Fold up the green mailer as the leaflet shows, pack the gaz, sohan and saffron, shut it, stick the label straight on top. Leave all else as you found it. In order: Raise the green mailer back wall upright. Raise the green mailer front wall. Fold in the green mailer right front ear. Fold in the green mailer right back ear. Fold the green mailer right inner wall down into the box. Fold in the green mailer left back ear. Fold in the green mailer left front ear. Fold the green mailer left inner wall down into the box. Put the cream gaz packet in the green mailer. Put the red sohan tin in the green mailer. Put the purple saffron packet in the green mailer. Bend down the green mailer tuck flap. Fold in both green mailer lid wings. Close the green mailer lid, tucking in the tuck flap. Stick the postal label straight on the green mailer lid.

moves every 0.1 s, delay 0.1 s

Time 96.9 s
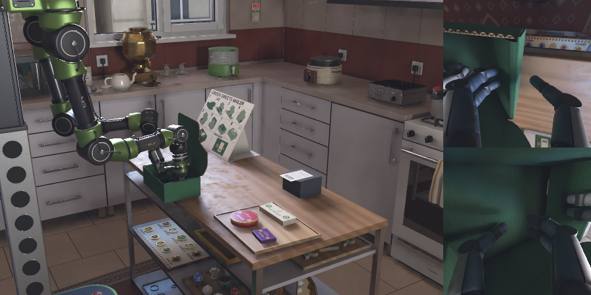C518 R452695735478585548458447574030t500476645i512523646m488523647e394636669 L431689762522597496455514588049t500530645i512462646m488465647e345636757

hold
Lm500506499
L501504501
L502507501501500501500
L503511500503499502500
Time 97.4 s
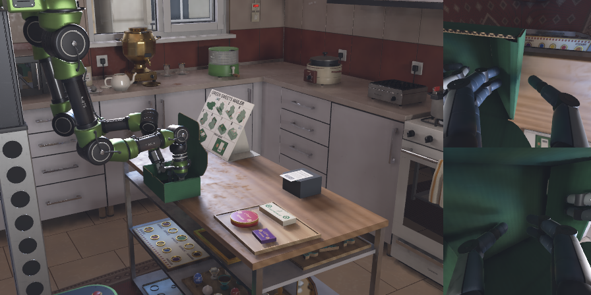C518 R452695735478585548457447574030t500476645i512523646m488523647e394636669 L431689762522597496455514588044t500527645i512464647m488467647e345636757

L504514500504499503500
L505516500504499503500t500504501i500505500m500502500
L505516499504499503500i500505500
L505516499504499503500i500506500
L505516499504499503500
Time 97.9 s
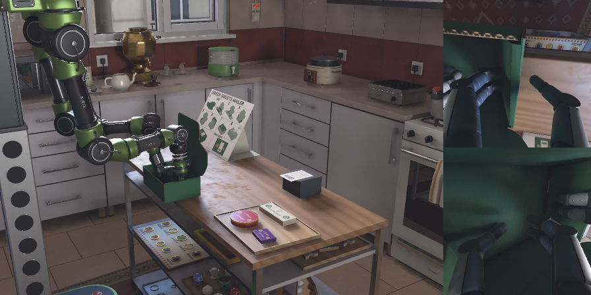C518 R452695735478585548457447574030t500476646i512523646m488523647e394636669 L432693762520598501454508588045t500530646i512468646m488469646e347636756

L505515499504499502500m500502501
Li500504500m500501500
L503508500502500501500
L502505500
Lm500499500
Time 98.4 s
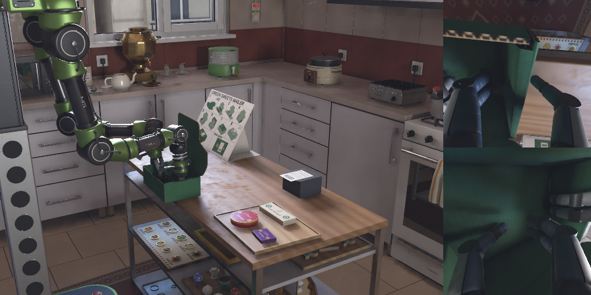C518 R452695735478585548457447574030t500476646i512523646m488523647e394636669 L433696761517598505453504588043t500531646i512471647m488471646e350635755

Li500502500
L502503501
Lt500495500i500501500m500505500
Lm500505500
Lt500495500i500501500m500505500
Lt500495500i500501500m500499500
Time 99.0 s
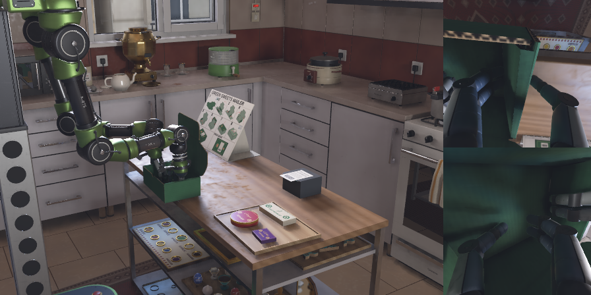C518 R452695735478585548457447574030t500476646i512523646m488523647e394636669 L433696761517598505453503588038t500526646i512471647m488472647e350635755

Lt500495500i500501500m500499500
Lt500495500i500501500
Lt500495500i500501500
L502503501t500495500
Lt500495500
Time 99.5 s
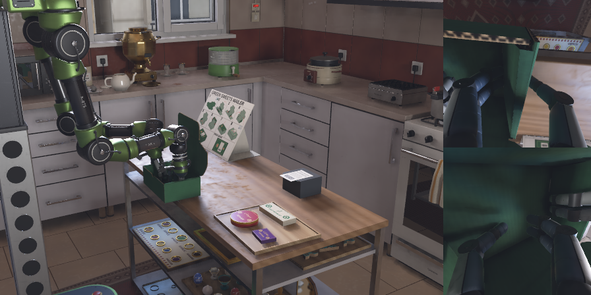C518 R452695735478585548457447574030t500476646i512523646m488523647e394636669 L433696761517598505453503588031t500519646i512471647m488471647e350635755

Lt500495500
Lt500495500i500501500
Lt500499500m500501500
Lt500492496i500508498m500509498
Lt500484492i500516496m500516496
Lt500479488i500520494m500520494
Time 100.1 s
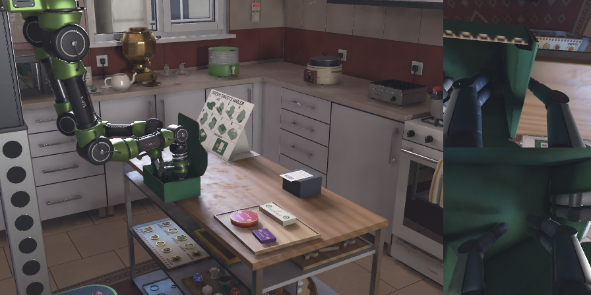C518 R452695735478585548457447574030t500476646i512523646m488523647e394636669 L433696761517598505453503588024t500513645i512472646m488473646e350635755

Lt500480490m500518495
L502502501t500480490i500518495
hold
Li500514496
L502501500t500481490m500513496
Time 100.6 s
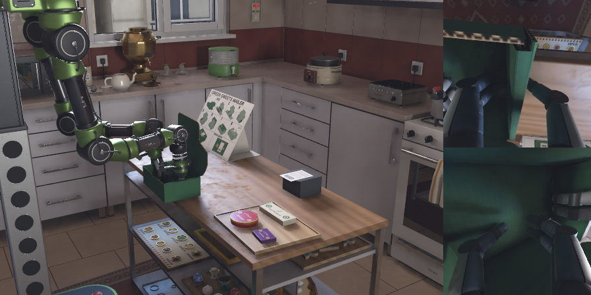C518 R452695735478585548457448574030t500476646i512523646m488523647e394636669 L433697762517598505453503588016t500511644i512478645m488479645e350635755

L502501500t500480490i500513496m500513496
L502501500
L502501500
Rt500478503 L502500500
L502500500
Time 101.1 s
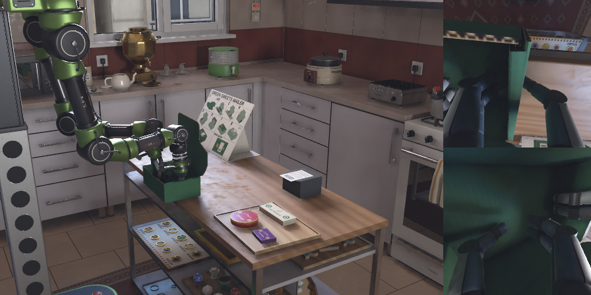C518 R452695735478585548458448574030t500476646i512523646m488523647e394636669 L432697762517598505453503588010t500508643i512481645m488481645e350635756

Lt500482491i500512497m500513496
L502500500
hold
Lt500482491i500511497m500511496
Lm500511496
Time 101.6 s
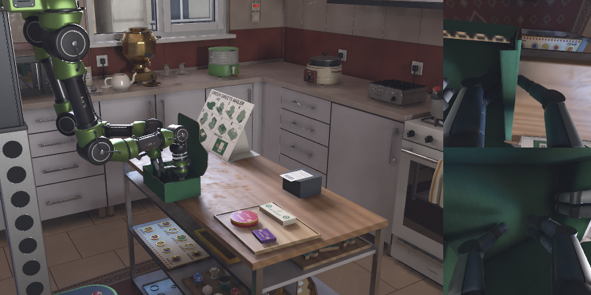C518 R452695735478585548457448574030t500476646i512523646m488523647e394636669 L432697763517598505453503588004t500505643i512484645m488484645e349635756

hold
Li500511496m500512496
Lt500482491
hold
L503498500
L502497501
L502496503t500484491i500511496
L501495503t500486492i500510496m500511496
L501496503t500487493
Lt500488494i500510496m500511496
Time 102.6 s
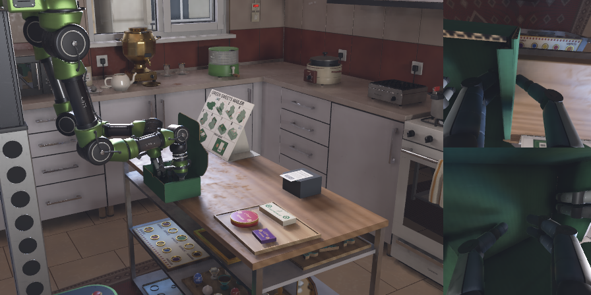C518 R453695735478585548457448574030t500476646i512523646m488523647e394636669 L432696763517598505453503588004t500504643i512483646m488483646e349635756

Lt500489494
hold
Lt500490495
Rt500477502
Lt500491495i500510496
L503502499m500511495
R499507500 L503504498t500491496
R499494500t500477503 L504504498m500511496
R499478500 L503503498
